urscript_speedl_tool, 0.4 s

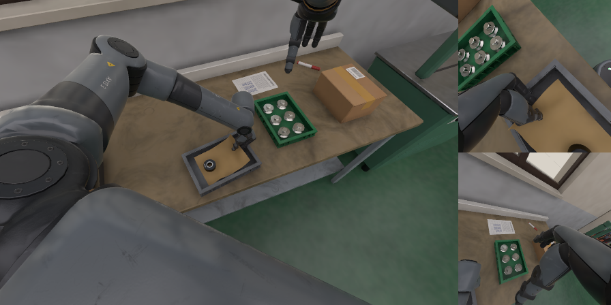R 159 280 445, 0 100 0, 41 0 91, 96, tips 17 -13 122, 29 106 123, 6 107 125, -18 107 121. L 33 675 424, -50 84 -21, -76 -54 -36, 0, tips 16 -36 125, 24 -52 125, 6 -51 125, -13 -49 122. Camera 1545, 0 86 51, 100 0 0

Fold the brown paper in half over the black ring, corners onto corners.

speedl(in_tool([0.000, 0.000, 0.000, 0.00, 0.00, 0.00]), a=5) # right
rq_move(0) # right
set_thumb([0.000, 0.000, 0.000]) # right
set_index([0.000, 0.000, 0.000]) # right
set_middle([0.000, 0.000, 0.000]) # right
set_ring([0.000, 0.000, 0.000]) # right
speedl(in_tool([0.002, 0.013, 0.002, 0.00, 0.01, -0.02]), a=5) # left
rq_move(229) # left
set_thumb([-0.004, 0.071, 0.018]) # left
set_index([0.006, -0.066, 0.014]) # left
set_middle([0.000, -0.055, 0.012]) # left
set_ring([-0.004, -0.055, 0.008]) # left
